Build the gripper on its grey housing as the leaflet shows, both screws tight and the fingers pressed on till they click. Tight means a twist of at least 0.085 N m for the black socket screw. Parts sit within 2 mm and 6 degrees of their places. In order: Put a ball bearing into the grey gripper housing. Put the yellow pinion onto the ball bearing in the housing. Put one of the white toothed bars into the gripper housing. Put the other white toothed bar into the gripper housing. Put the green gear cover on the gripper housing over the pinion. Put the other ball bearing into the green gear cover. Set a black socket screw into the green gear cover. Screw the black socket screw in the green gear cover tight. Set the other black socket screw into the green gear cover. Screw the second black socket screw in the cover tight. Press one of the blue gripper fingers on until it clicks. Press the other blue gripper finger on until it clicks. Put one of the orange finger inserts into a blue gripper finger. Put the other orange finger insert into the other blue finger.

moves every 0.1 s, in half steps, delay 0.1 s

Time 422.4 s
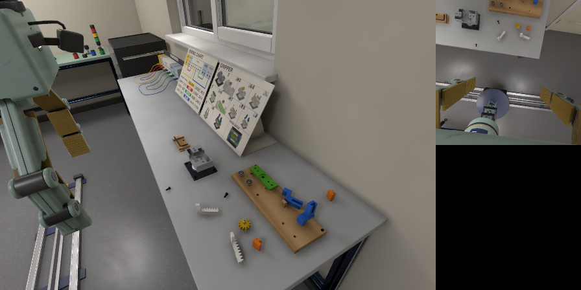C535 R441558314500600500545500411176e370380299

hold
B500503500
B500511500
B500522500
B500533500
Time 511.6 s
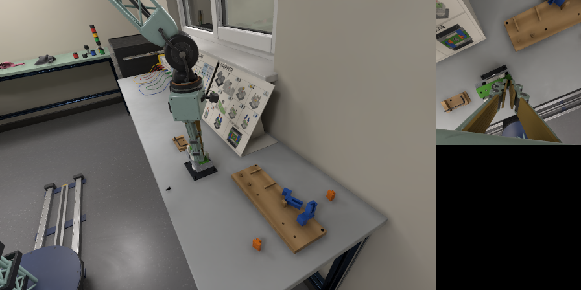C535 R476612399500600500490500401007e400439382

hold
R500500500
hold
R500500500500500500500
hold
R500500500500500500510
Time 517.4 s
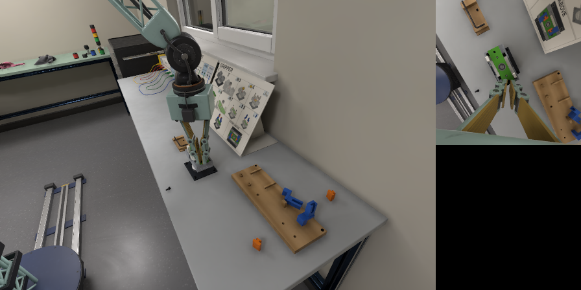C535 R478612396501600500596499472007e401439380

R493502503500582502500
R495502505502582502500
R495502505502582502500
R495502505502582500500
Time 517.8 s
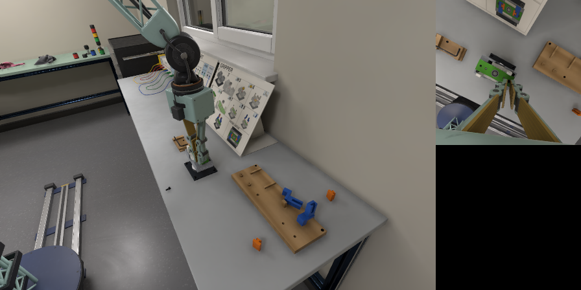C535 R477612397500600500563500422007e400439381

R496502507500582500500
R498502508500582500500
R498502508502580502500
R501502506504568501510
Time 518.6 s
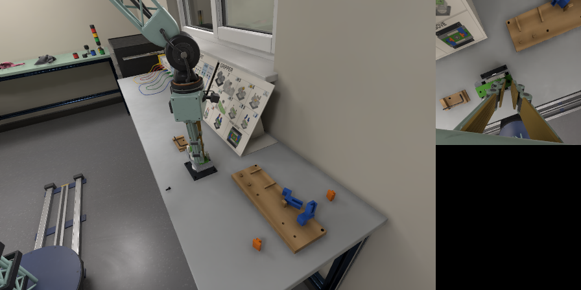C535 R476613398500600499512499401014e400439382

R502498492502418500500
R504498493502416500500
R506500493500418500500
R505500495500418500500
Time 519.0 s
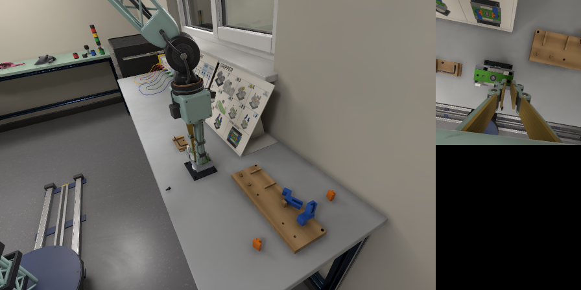C535 R477613397500600500562500421014e401439380

R505500495500418500500
R505500495500418500500
R507500497500418500500
R508500500500418500500
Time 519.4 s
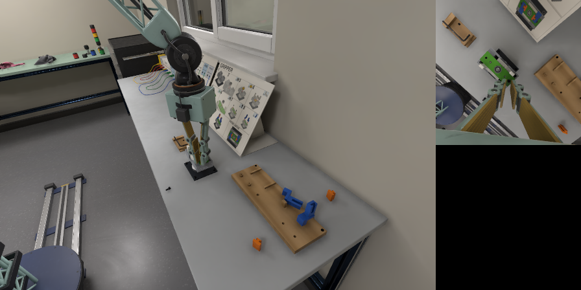C535 R478613396500600500596500471014e401440380

R508500500500420500500
R508500500500420500500
R506500501500432500486
R504502501500466500500
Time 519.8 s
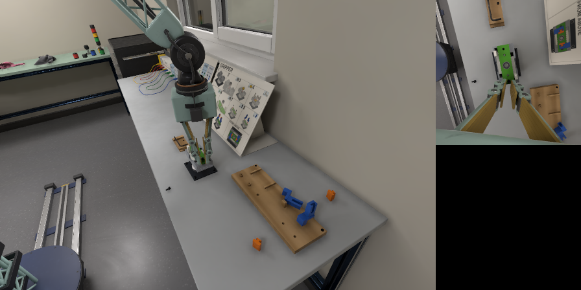C535 R480613396499600500595501531012e402441380

R498502500500506498500
R496500499500546498500
R494500499500572500500
R492502500500582502500
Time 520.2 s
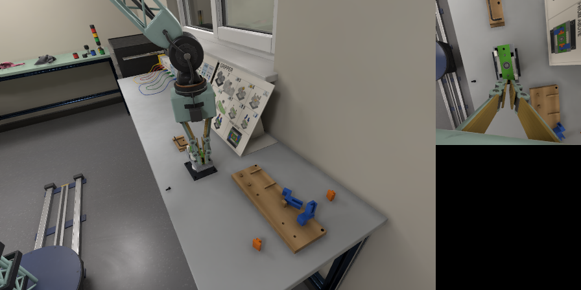C535 R479613396500600500600500495007e401440380

R492502500500582500500
R493502503500582500500
R493502505500582502500
R495500505501582504500
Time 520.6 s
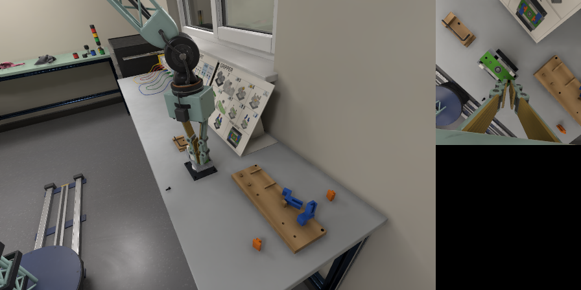C535 R477613396501600499583499444007e400439381

R495502505502580502500
R497502505502580500500
R496502507500582500500
R499502506502582500500
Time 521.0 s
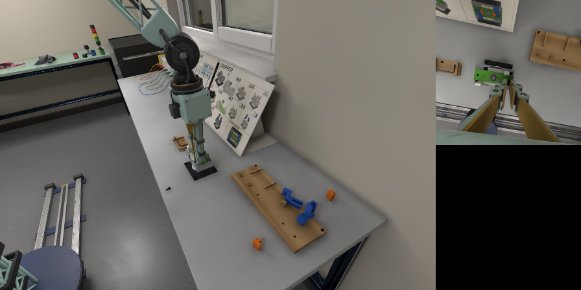C535 R476613398500600499536499407007e400439382

R498502508502582500500
R501502506502568500500
R502502502502538500500
hold
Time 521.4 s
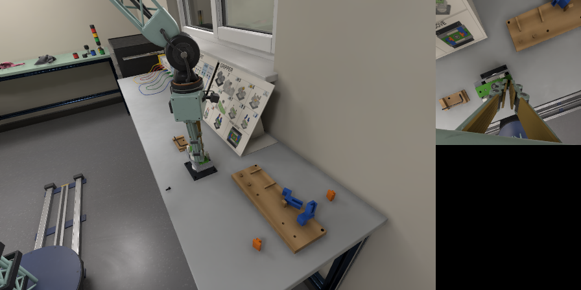C535 R476613399500600499490499400007e400439382

hold
R500500500500500500500
hold
hold
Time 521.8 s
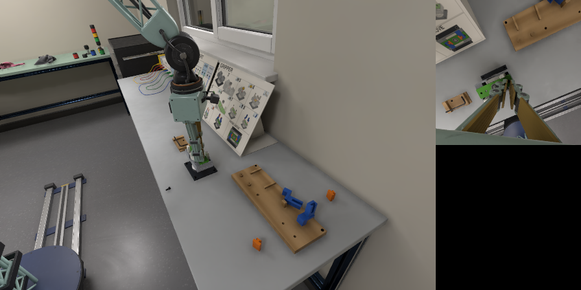C535 R476613399500600500489500401007e400439382

hold
R500500500500498500510
R500502500498496500506
R500502498498490500500
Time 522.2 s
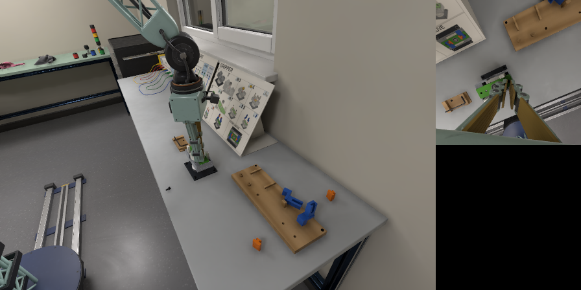C535 R476612399500600500491500400011e400439382

R501502496500464500500
R502502492500434500500
R502500492500420500500
R502500492500418500500
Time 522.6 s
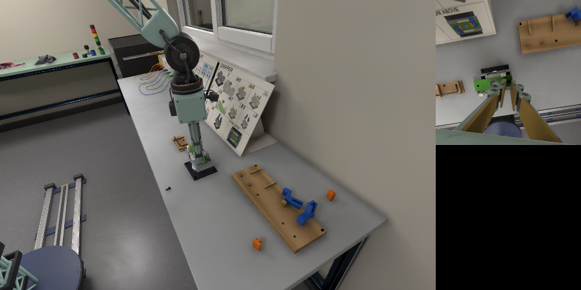C535 R476613398500600500531500405014e400439381

R504500493500418500500
R503498495500418500500
R505500495500418500500
R507500495500420500500
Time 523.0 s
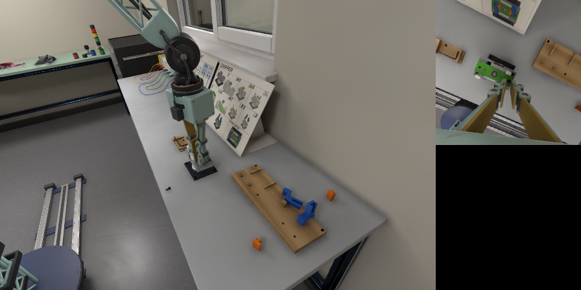C535 R477613396500600500580500440014e401439380

R507500497500420500500
R506500499500418500500
R508500500500418500500
R510500500500418500500
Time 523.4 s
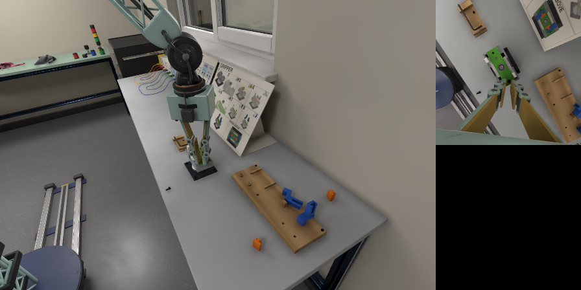C535 R478613396500600500600500497014e401440380

R508500500500424500486
R504500501500454500500
R500502500500494500500
R496502499500536500500
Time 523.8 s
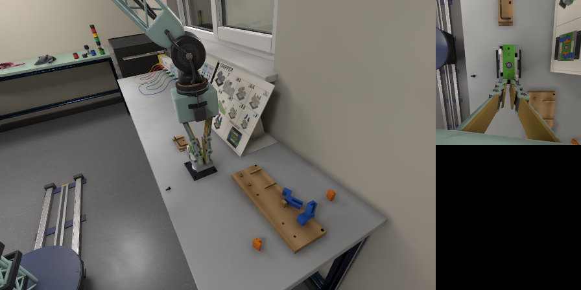C535 R480613396499600500595500530008e402441380

R494502499500568500500
R492502500498582500500
R491502502498582500500
R493502503500582502500
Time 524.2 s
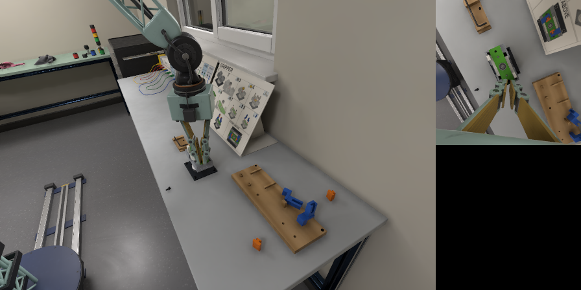C535 R478612396501600499597498476007e401439380

R493502503503582503500
R495502505502582502500
R495504505500582500500
R497504505500582500500
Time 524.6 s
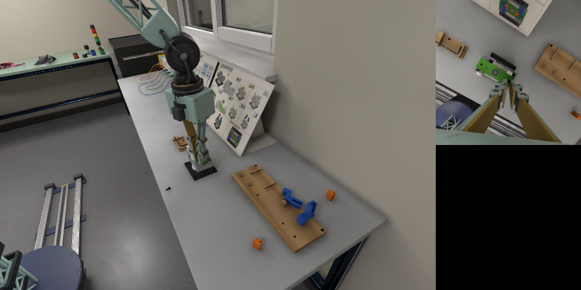C535 R476612397500600499566499425007e400439381

R497504505502580500500
R498504508502582502500
R501504506502582502500
R501504506502576500510
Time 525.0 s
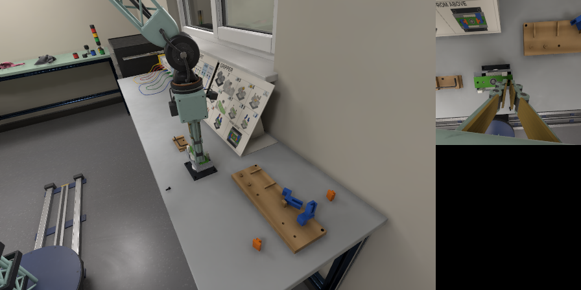C535 R476612398499600499511499401007e400439382

R502504502502546498506
R500504500502508498500
R501504494502464500500
R502500492500434500500
